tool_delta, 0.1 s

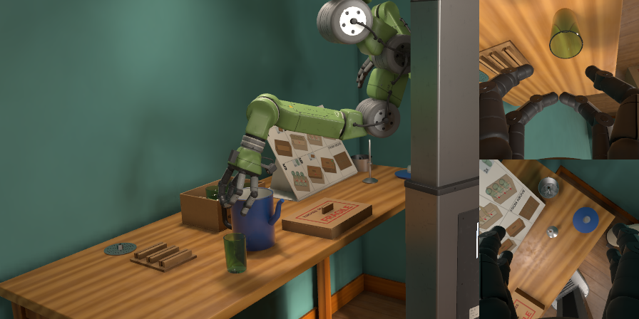R 482 265 2189, 2 91 42, 100 1 -6, 126, tips 18 -74 147, 18 74 147, -18 74 147, -18 -74 147. L -54 469 1488, -40 89 -22, 47 -1 -88, 63, tips 19 39 146, 18 -39 147, -18 -8 141, -18 8 141. Base. Camera 640, -2 23 97, 100 7 0

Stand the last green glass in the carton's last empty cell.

R500500500t500500500i500500500m500500500r500500500 L508511515498497495500t500500500i500499500m500500500r500500500 B500500500
